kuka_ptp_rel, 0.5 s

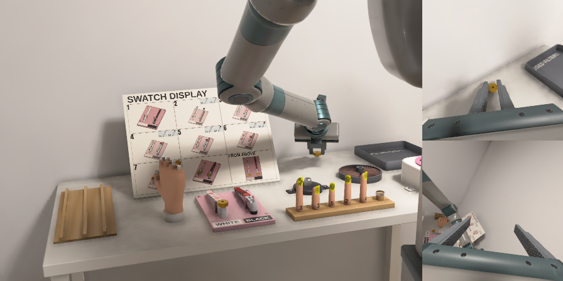R joints 37 26 -4 130 -94 70 -33, 546 -81 562, 35 94 -7, 87 -29 40, 128. L joints 53 22 -84 64 7 -37 -105, 841 144 35, 78 -10 -62, -12 -99 0, 25. Torso joints 842. Camera -738 311 498, 96 11 -26, 10 -99 -4

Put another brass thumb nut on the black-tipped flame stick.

R: PTP_REL {A1 0.00, A2 0.00, A3 0.00, A4 -0.06, A5 0.03, A6 0.00, A7 -0.05}
L: PTP_REL {A1 0.71, A2 1.52, A3 -0.09, A4 3.74, A5 0.87, A6 -2.34, A7 -0.26}
L: GRIP(0.0)
